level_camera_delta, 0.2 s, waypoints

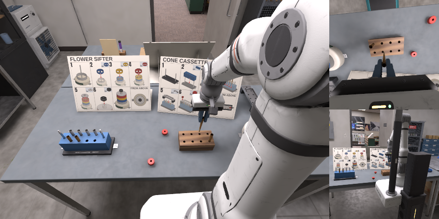R 158 516 424, 0 100 0, -100 0 -2, 10. Base. Camera 684, 0 73 68, 100 0 0

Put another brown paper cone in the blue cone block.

R468492481500500500498 B500500500
